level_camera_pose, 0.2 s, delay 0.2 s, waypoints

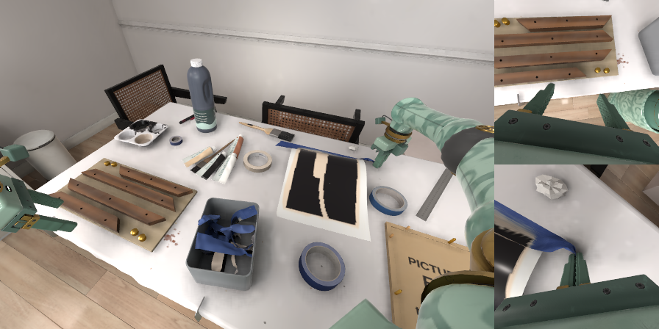R 483 509 535, 0 100 0, 93 0 38, 2. L -409 384 243, 27 91 31, 76 0 -65, 80. Base. Head -29 44. Camera 1271, 0 69 72, 100 0 0
R621627384500600500593500538002 L398596311527591531576500435080 B500500500 E500500

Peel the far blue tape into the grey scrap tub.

R620627384499600501593500538000
